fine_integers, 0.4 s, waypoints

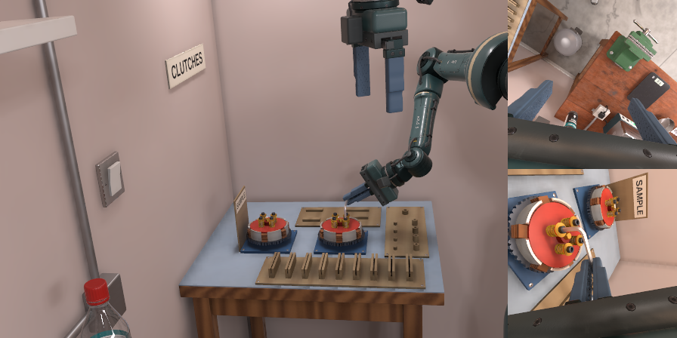R 354 -454 109, 75 -42 -51, 47 -21 86, 4. L 517 213 537, 0 0 -100, 0 100 0, 110. Base. Camera 823 1022 724, -14 -94 -31, -98 18 -9
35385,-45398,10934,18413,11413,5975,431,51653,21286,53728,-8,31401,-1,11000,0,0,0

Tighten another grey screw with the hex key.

34192,-44340,10853,19595,8612,4342,0,51641,21264,53741,-9,31397,0,11000,0,-1,-1
